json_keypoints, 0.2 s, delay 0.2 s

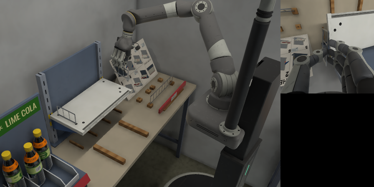R 679 65 318, 1 27 -96, 1 96 27, 0, tips 0 -12 176, 30 11 178, 0 11 178, -30 10 178. Base. Camera -325 1100 1159, 51 -63 -59, -76 -65 3
{"arm": {"points": [678.1, 32.1, 433.6, 679.3, 55.3, 315.5, 679.5, 74.6, 320.9], "thumb": [0.0, -12.0, 175.6], "index": [30.3, 10.9, 178.1], "middle": [0.0, 10.6, 178.0], "ring": [-30.3, 10.3, 178.0]}, "base": [0.0, 0.0, 0.000]}

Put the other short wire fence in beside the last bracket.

{"arm": {"points": [689.9, 100.1, 422.7, 688.2, 124.0, 304.7, 685.4, 143.0, 310.3], "thumb": [0.0, 2.6, 168.6], "index": [30.3, 3.1, 175.1], "middle": [0.0, 3.1, 175.2], "ring": [-30.3, 1.8, 174.4]}, "base": [0.2, 0.0, 0.000]}
